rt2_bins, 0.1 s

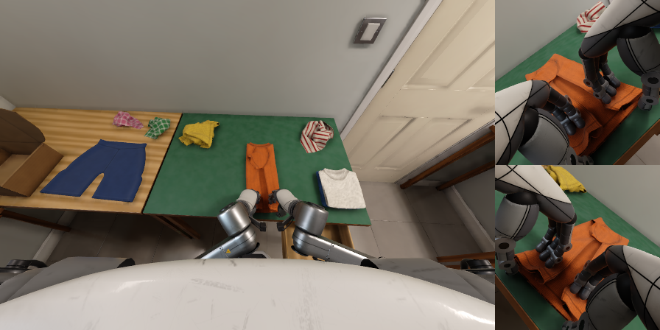R 362 -117 819, -1 11 -99, 96 28 3, 38, tips 14 23 134, 25 77 135, 7 78 135, -11 78 131. L 363 -27 819, 0 -11 -99, -96 27 -3, 38, tips 14 -23 134, 25 -78 135, 7 -77 135, -11 -78 131. Base. Head 0 56. Camera 123 -1 1498, 56 0 -83, 0 -100 0

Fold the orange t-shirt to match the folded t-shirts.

0 128 128 128 128 128 128 163 128 129 129 128 128 128 128 128 128 128 128 128 128 128 128 128 128 128 165 128 128 128 128 128 128 128 129 128 128 128 128 128 128 128 128 128
